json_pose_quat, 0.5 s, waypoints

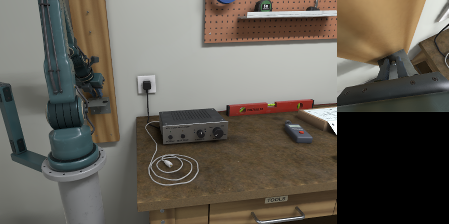R 331 221 1003, 59 24 -77, 38 -93 0, 19. Camera -396 -538 1271, 82 46 -34, 48 -88 -3
{"arm": {"position": [0.331, 0.221, 1.003], "rotation": [0.066, -0.922, -0.180, -0.335], "gripper": 0.019}}

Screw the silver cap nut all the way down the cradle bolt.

{"arm": {"position": [0.331, 0.221, 1.004], "rotation": [0.160, -0.832, -0.437, -0.303]}}
